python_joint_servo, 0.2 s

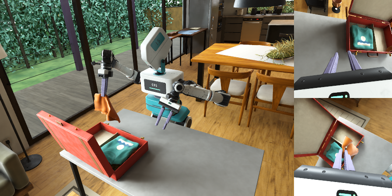R joints 133 19 -99 65 -70 98 112, 552 -127 1130, 34 1 -94, -87 -39 -32, 10. L joints 101 70 -73 120 -88 83 -116, 474 258 972, 48 -21 -85, 12 -95 30, 40. Torso joints 227. Base. Camera 1317 820 1672, -71 -55 -45, -58 81 -7
right.servo_j([2.314, 0.340, -1.724, 1.131, -1.217, 1.707, 1.961])
right.gripper.move(0.010)
left.servo_j([1.759, 1.221, -1.282, 2.099, -1.538, 1.452, -2.028])
left.gripper.move(0.040)
torso.move(0.227)
base.move(0.000, 0.000, 0.000)

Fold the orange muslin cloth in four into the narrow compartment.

right.servo_j([2.324, 0.335, -1.694, 1.164, -1.176, 1.759, 1.892])
right.gripper.move(0.007)
left.servo_j([1.773, 1.231, -1.293, 2.097, -1.472, 1.476, -2.002])
